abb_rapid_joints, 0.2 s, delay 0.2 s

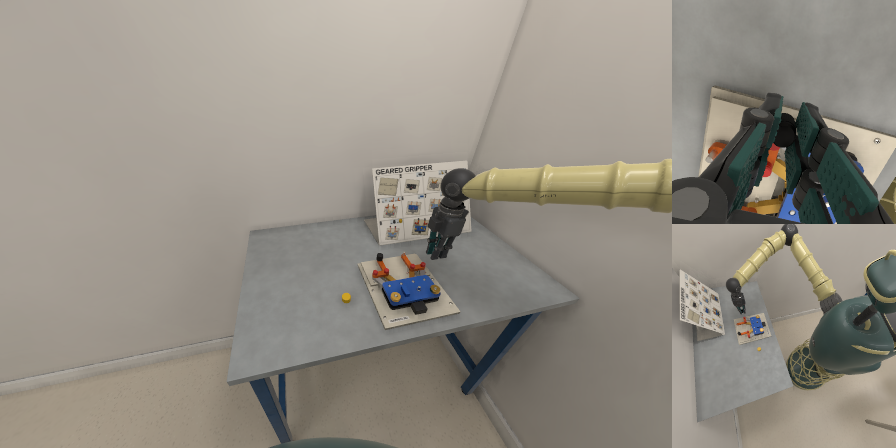R joints 130 51 45 110 110 72 122, 696 -302 96, 0 0 -100, -97 -25 0, 15. Torso joints 560. Base. Camera 139 2 577, 82 3 -57, 4 -100 0
MoveAbsJ [130.3,50.8,45.2,109.9,109.7,72.3,121.7], vmax, fine, tool0;
g_MoveTo 15.1;
Set_torso [560.4];
Set_base [0.0,0.0,0.0];

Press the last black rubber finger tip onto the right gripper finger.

MoveAbsJ [126.7,41.9,48.0,105.9,112.7,69.2,125.4], vmax, fine, tool0;
g_MoveTo 0.0;
